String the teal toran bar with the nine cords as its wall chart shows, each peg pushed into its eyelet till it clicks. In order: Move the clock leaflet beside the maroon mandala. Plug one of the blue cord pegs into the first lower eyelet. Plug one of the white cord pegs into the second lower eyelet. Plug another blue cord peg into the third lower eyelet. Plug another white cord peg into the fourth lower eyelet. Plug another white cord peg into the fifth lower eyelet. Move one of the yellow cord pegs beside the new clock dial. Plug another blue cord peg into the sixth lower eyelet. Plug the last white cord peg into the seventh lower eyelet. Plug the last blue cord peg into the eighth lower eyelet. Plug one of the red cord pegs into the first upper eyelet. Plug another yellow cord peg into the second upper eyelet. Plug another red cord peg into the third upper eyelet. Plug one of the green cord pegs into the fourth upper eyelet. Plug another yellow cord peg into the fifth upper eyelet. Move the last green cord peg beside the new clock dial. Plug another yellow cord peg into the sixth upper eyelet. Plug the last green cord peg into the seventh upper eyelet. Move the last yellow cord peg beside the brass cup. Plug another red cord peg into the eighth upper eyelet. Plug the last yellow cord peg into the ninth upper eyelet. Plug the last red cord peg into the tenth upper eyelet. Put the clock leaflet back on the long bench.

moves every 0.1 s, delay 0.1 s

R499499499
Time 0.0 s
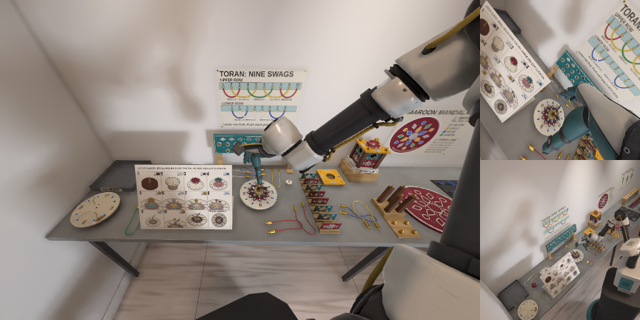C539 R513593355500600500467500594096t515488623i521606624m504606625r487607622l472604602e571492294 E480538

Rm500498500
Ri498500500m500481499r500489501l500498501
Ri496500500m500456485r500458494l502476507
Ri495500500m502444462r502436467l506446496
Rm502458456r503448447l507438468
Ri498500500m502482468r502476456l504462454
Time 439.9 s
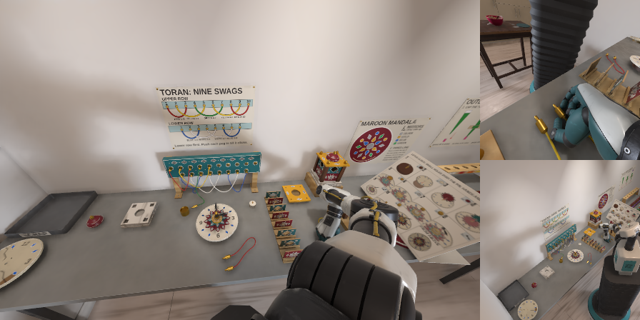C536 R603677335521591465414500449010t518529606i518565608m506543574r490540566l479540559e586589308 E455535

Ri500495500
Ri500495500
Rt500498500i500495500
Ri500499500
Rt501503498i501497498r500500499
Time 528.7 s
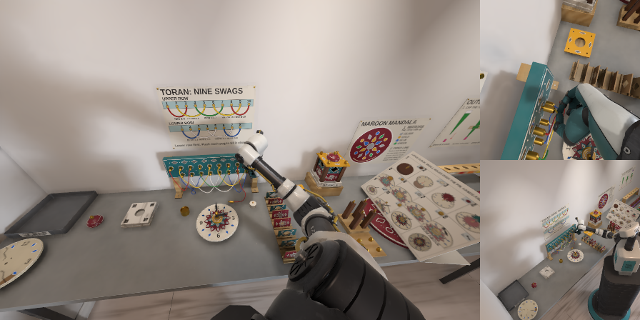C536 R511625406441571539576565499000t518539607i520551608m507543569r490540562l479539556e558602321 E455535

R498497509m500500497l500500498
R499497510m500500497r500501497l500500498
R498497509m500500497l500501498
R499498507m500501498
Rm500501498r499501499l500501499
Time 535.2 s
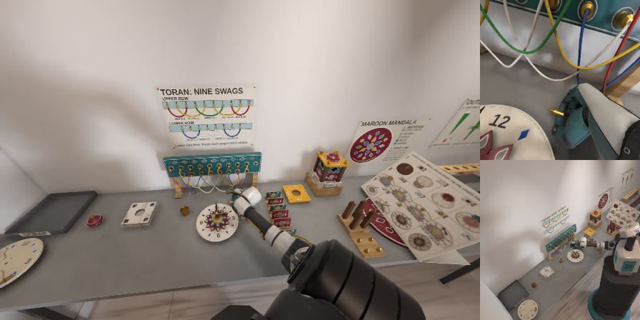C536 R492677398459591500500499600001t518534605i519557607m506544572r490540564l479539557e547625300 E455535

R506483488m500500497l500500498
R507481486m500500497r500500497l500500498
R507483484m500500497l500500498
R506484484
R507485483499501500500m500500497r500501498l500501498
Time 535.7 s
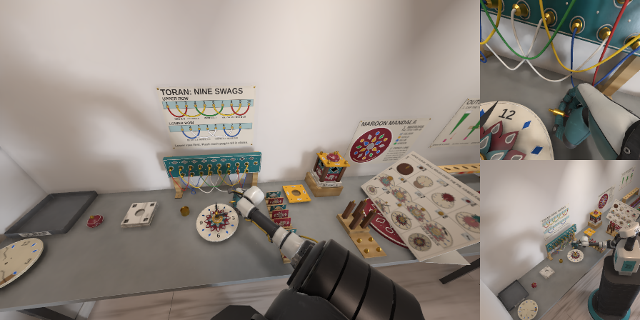C536 R495671393459591501500499600001t518534606i519557608m506544567r490540559l479539554e555623297 E455535

R508483483
R510481484497504501500
R511478486495508502500i500495497m500501499r499501499l500501499
R513476492492515503500
R514475499489520504500t500502499i501495497r499502499
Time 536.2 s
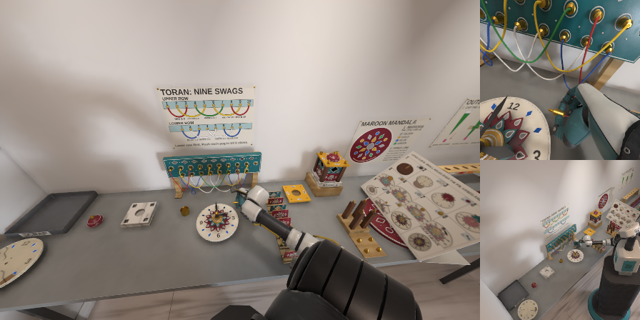C536 R499663385458591500505502600002t518534606i519557608m506544564r490541557l479541552e567619295 E455535

R515474505488524505500t500503498i501494496
R516474507489526505500t500504498i501493496m500500499
R516474508490526505500t500503498i501494497r500501499
R516474509490526505500t500502499i501495498
R517472511491528505500t500503498i501494497
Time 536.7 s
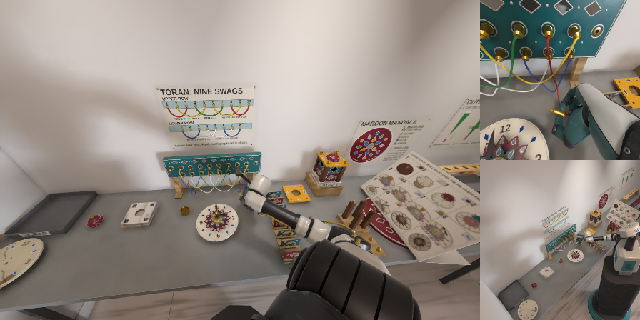C536 R506652387451587502541521589002t518534606i518557608m506545563r490543557l478541551e574609302 E455535

R518470513491531505500t500502499i501495497l500501500
R520467515491534506500t500503498i501494496
R521465516492536507500t500504498i501493496
R522465515493536507500t501505497i502492495
R521466514494536508500t501506497
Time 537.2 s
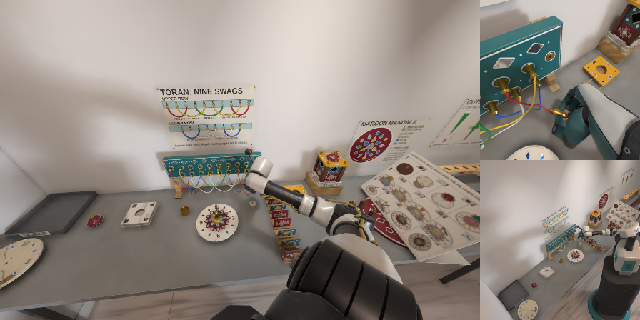C536 R515638394447583517576538554002t518534606i518557608m506545563r490543556l478542551e577597312 E455535

R518469513495531507500t501507497i502491495
R514474514496525506500
R510482516498517504500t500506497i501492496
R504489518499511502500t500503498i500495497
R500495515499505501500t500502499i500496498
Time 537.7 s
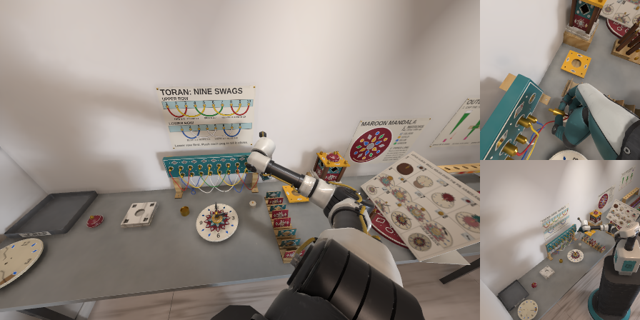C536 R524625402450579535586549512001t518534606i519557608m506545563r490543556l478542551e575589319 E455535

R497498508
hold
Rm500500501l501499500
Ri501495497
hold
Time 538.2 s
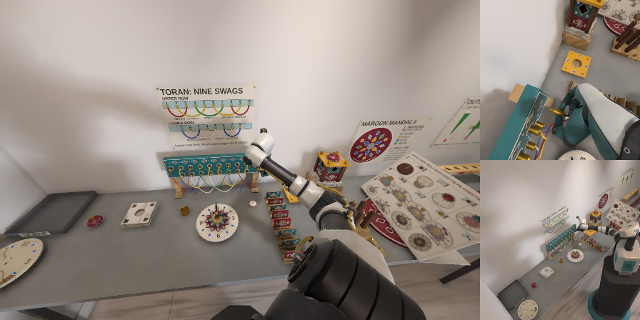C536 R524624406451579537586550507002t518534606i518557608m506545563r490543556l478542551e568595320 E455535

hold
hold
hold
hold
hold
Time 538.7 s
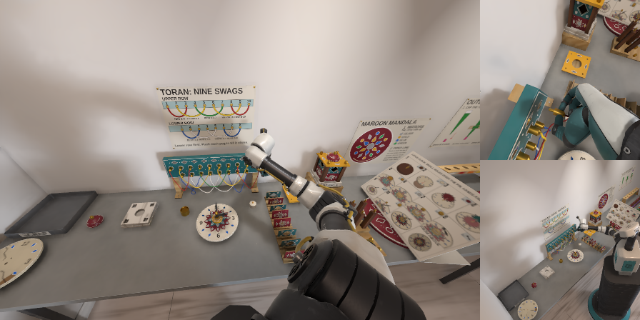C536 R524624406451579537586550507002t518534606i518557608m506545564r490543556l478541551e568595320 E455535

R500498500
R500498504499501499500
R498499507498502499500
R496499508497503500500
R497499508498502500500
R498498506
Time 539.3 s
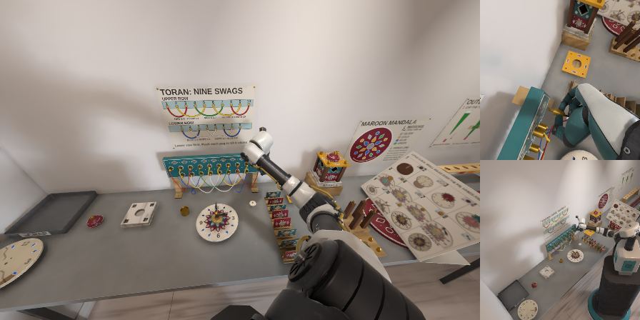C536 R524624409452580536587550504002t518534606i518557608m506545564r490543556l478541551e562598322 E455535

R499499504
R499498504
R499498504
R499497505
R499498505
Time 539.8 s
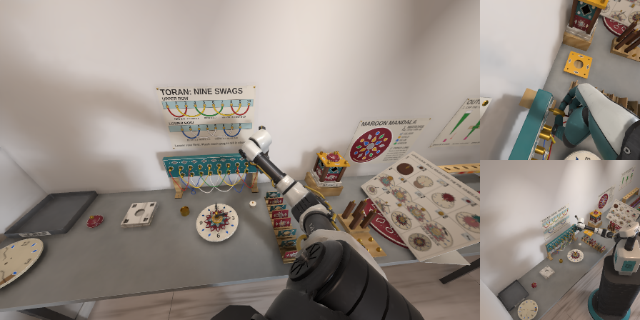C536 R523624412452580535587550504002t518534606i518557608m506545564r490543556l478541551e556600323 E455535

hold
hold
Rt500503498i501494497
Rt500504498i501493497m500500499
Rt501505497i502492496
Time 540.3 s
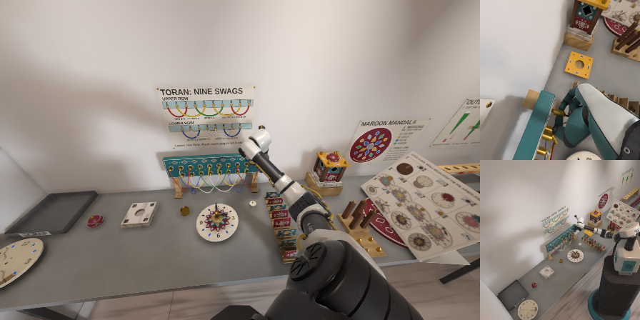C536 R523624413452580535587550504002t517534606i518557608m506545564r490543556l478541551e554600324 E455535

Rt501503499i501496498
R500498498t501500500i500501500m500500501
R500498497t500497501i499502500m500500501
Rt500497501i499502500
R500498494
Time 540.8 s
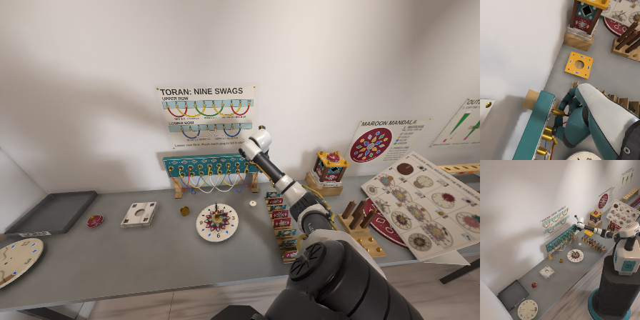C536 R523624412452580536587550504004t518533606i518559608m506545564r490543556l478541551e555600324 E455535

R500498489t500500499
R500500486t500501499i500502499m500499503r500499502l500499502
R500502485i500502500m500499504r500500503l501498502
R499502489m500500506r500500504l500498505
R499500493m500500506r500499504l500500504
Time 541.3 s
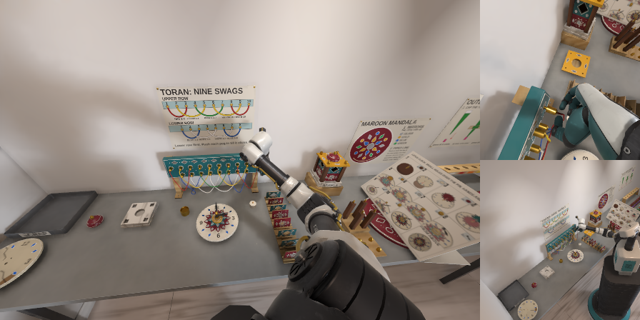C536 R523625408452580536587550504005t518532606i518561608m506544567r490543558l479540553e560599322 E455535

Rm500500506r500500504l500500503
Rm500500502r500497504
Rm500500502r500498504l501500502
Rt500505501i501495500m500500502l501500503
Rr500500502
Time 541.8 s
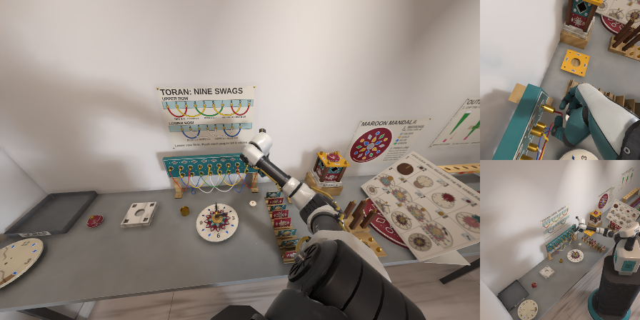C536 R523625407452580536587550504005t518532606i518562608m506544573r490540565l479539557e562599321 E455535

Ri501495499
Rt500502500i500495500
Ri500495500
Ri500495500
Rt500502500i501495499
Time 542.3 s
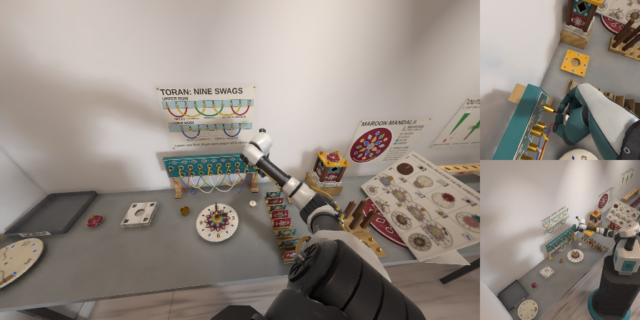C536 R523625407452580536587550504000t518538607i519554608m506544574r490540566l479539559e562599321 E455535

Rt500504500i501495499
Rt500504500i501495499
R500498500t499505499
R499498501t500506499i500499499
R499498503t500506496i500495496m500500499r500500499
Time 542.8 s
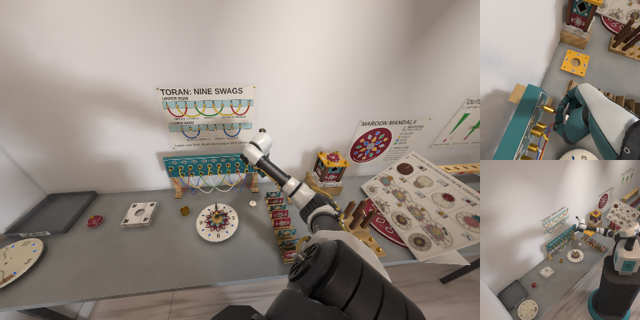C536 R523625407452580536587550504000t518539608i520551609m506544574r490540566l479539559e562599321 E455535

R499497506t501510493i502490492m500500497r500500497l500500497
R499497509t502513491i503486490
R498496510m500500497r500500497
R498498509i503487491m500500497r500500497l501501498
Rm500500497l501501498
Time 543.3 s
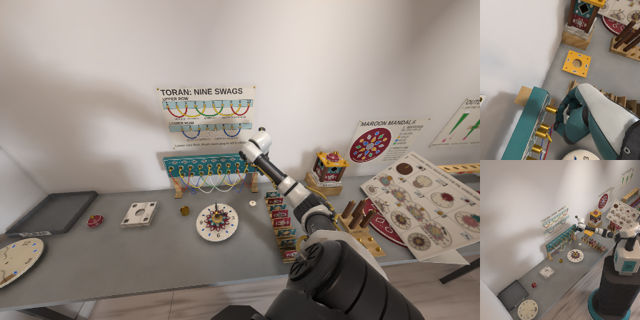C535 R523625411452580535587550503000t518540607i519551608m506544571r490540563l479540556e558600323 E455535

Rm500500497r500500497l501501498
Rm500500497r500500497l500500498
R499498503m500500497l500500498
Rm500500497r500501497l500500498
Rm500500497l500501498
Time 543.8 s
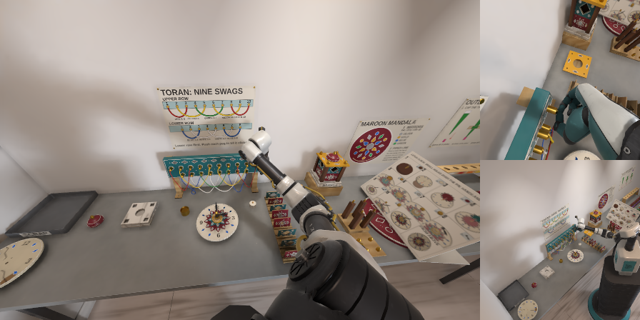C535 R523625411452581535587550503000t518540607i519551608m506544566r490540559l479540553e557600324 E455535

Rm500500497
Rm500501498r500501499l500501499
hold
R499498502t502512492i503488492
R499498500t501506495i501496495m500500502r500500502l500500501
R500498498t500495499i499508499m500499504r500499504l501498506
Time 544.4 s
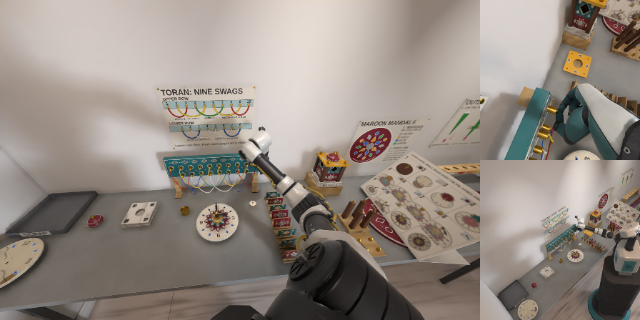C535 R523625411452580536587550503000t518540607i519551608m506545563r490542557l478542551e557600324 E455535

R500498497t500489500i498514500m500499510r500499508l501498507
R501496496t500486502i498515501
R502490492l500499504
R504483489t500497499i500503500m500500502r500500502l500500502
R505478486m500500501l500500501
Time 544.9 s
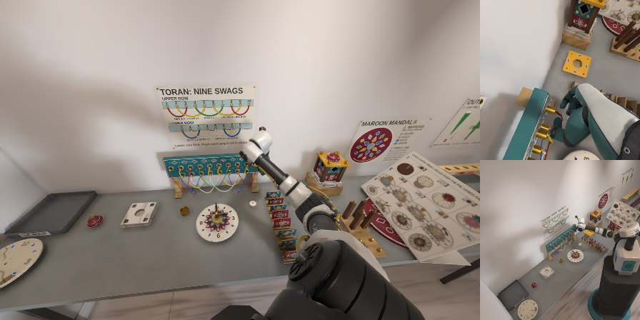C536 R524624409452580536587550503012t518527608i517566608m506544573r490540565l479539559e560599322 E455535

R506478485m500500501
R506479485
R505482487i500499500
R503488491
hold
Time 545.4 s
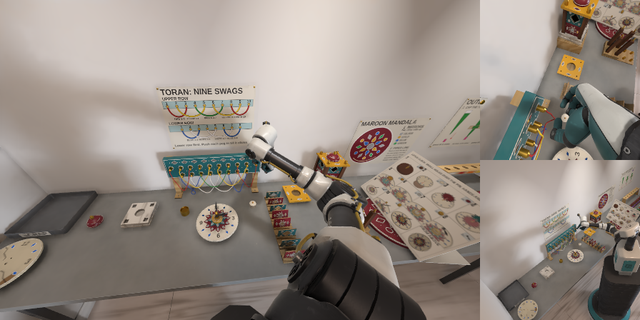C536 R526615403453580536587550503012t518528606i518566608m506544574r490540566l479539560e574585322 E455535

hold
hold
hold
R499498499
Rt500499502i499502503m500500502
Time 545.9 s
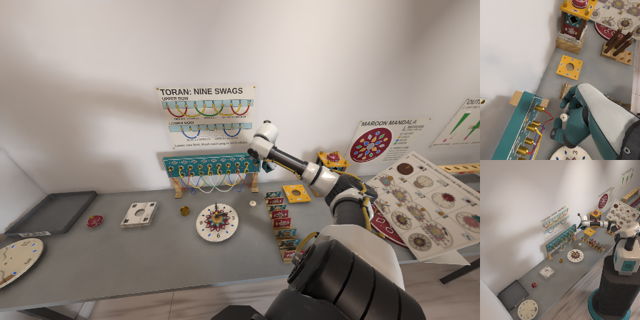C536 R527614402452580536587550504011t518528606i518566608m506544574r490540566l479539560e577581322 E455535

Rt500492511i499512513m499501515r500498508l501499502
Rt500477518i500527517m498518538r499502529l502496516
Rt500469515i503534512m498549547r496533553l498514542
Rt499471507i504523504m499558534r497564546l493548545
Rt498481500i504512499m500546513r497562525l491563526
Rt498491498i502504498m500519500r501538503l494548503
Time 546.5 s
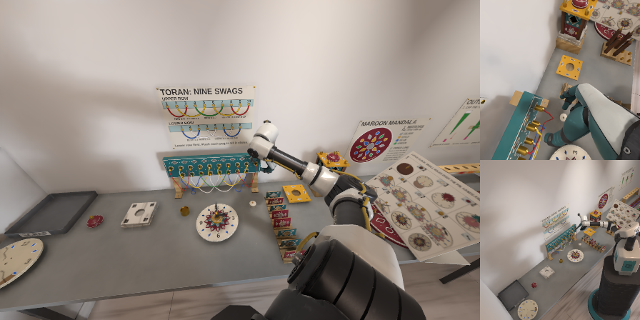C536 R527614402452580536587550504080t517497625i519601625m504585624r487567619l477552602e576581322 E455535

Rt498496499m500507500r501514498l500521495
Rm500503500l501508497
Rl500505497
Rt500502501i501500500m500498500r500498500l500499501
R496493499501499500500t500513501i500491500m500488500r500488500l500489505
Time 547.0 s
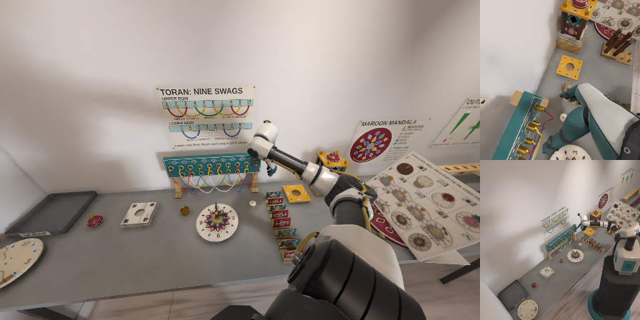C536 R527614402452580536587550504096t515488623i521601626m504606625r488607621l473601604e576581322 E455535

R492485498502499501500r500488500
R489480498503498501500t500513501i500492499m500489500r500488500l500491504
R490480498503498501500i500492499m500488500r500488500l500489501
R492486498502498501500t500503499i500490500m500488500r500488500l500488500
Rt500502498i500489500m500488500r500488500
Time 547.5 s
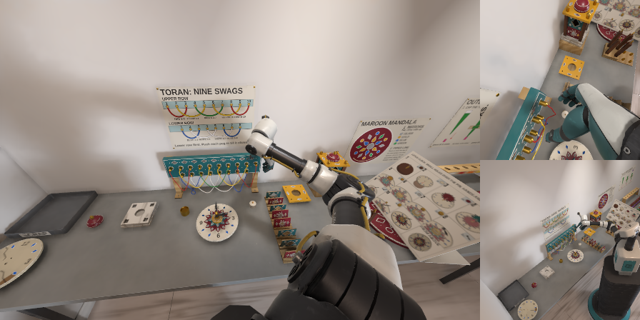C536 R523608402451579537586551507069t515504626i521588625m504589626r488588622l473584610e575581323 E455535

Rt500507499i500490500m500493500r500495500
R499498499t500510500i500495500m500495500r500495500
Rt500511500i500497500m500496500r500496500
Rt500502500i500497500
Rt500500499i500499500r500499500
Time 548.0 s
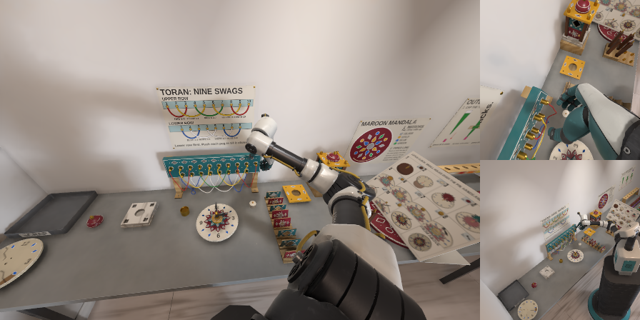C536 R523607402450578537586551508047t515515625i521577626m504577626r488578622l472578609e575580323 E455535

Rt500503500i500498500m500498500r500499500
R498499499t501512499i500495499m500497499
Rt500501500i500500499m499500500
Rt499500500i500502500
Rt499497500m500502500
hold
